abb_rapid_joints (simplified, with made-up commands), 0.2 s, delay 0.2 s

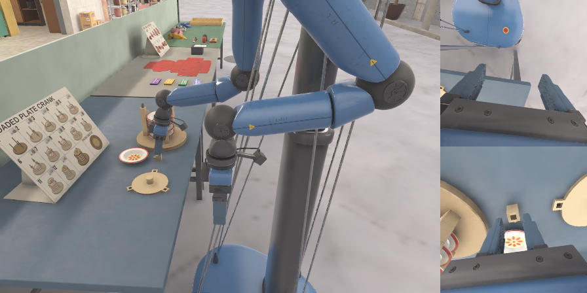R joints 11 -9 85 4 -64 -19, 398 -265 52, 21 2 -98, -11 99 0, 35. L joints 0 -54 134 0 -80 0, 115 216 190, 0 0 -100, 0 100 0, 94. Torso joints 844. Base. Camera 90 778 681, 4 -86 -50, -100 -6 1
T_ROB_R: MoveAbsJ [11.3,-9.2,85.0,4.1,-64.4,-19.2], v10, fine, tool0;
T_ROB_R: g_MoveTo 34.5;
T_ROB_L: MoveAbsJ [0.4,-54.1,134.0,0.0,-79.9,-0.4], v10, fine, tool0;
T_ROB_L: g_MoveTo 94.0;
Set_torso [844.2];
Set_base [0.0,0.0,0.0];

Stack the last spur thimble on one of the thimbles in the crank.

T_ROB_R: MoveAbsJ [11.2,-9.1,84.6,4.1,-64.1,-19.2], v10, fine, tool0;
T_ROB_L: MoveAbsJ [0.2,-54.0,134.0,0.0,-80.0,-0.2], v10, fine, tool0;
Set_base [-0.1,-0.2,0.0];
